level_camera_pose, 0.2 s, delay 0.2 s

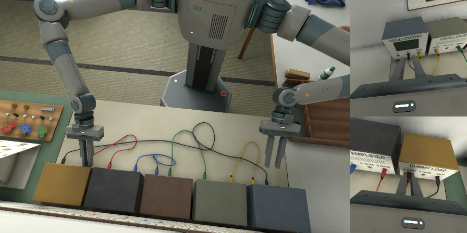R -351 874 179, -7 69 -72, -99 1 10, 13. L 379 812 164, -9 57 -82, -99 0 11, 28. Camera 925, 1 91 41, 100 -1 0
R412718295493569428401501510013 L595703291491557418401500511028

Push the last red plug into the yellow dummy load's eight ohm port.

R413718295493569428401501510028 L595704290491557418401500511028
